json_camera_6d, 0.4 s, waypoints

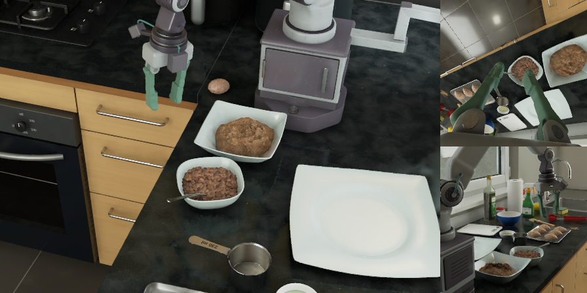R -110 -96 1291, -12 78 61, 81 -28 51, 37. Camera 986, 2 -77 -64
{"arm": {"position": [-0.110, -0.096, 1.291], "rotation": [-0.571, -0.558, 0.602, 0.813, -0.278, 0.512], "gripper": 0.037}}

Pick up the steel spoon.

{"arm": {"position": [-0.095, -0.037, 1.278], "rotation": [-0.865, -0.385, 0.321, 0.479, -0.448, 0.755], "gripper": 0.036}}
